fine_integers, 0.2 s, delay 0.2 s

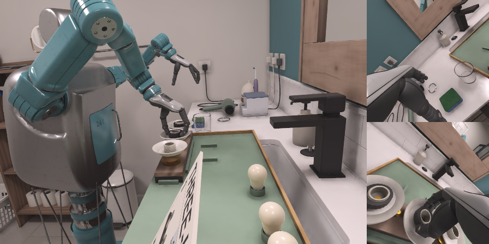R 425 -62 110, 0 0 -100, 96 -27 0, 42, tips 16 17 124, 24 74 126, 6 75 126. L 428 334 226, 0 0 -100, -100 0 0, 96, tips 15 12 123, 21 -106 124, 4 -106 125. Base. Camera 567 -836 368, -14 95 -28, 99 11 -9
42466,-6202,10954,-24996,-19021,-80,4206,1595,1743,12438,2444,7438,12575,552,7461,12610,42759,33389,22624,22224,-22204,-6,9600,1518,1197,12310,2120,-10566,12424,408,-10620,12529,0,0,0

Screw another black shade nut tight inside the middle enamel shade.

42393,-6230,11044,-30692,-6751,41,2727,1690,3945,11938,2315,6249,12337,556,6097,12214,42806,33322,22662,22216,-22209,-3,9600,1519,1196,12310,2120,-10566,12424,408,-10620,12530,7,-3,0
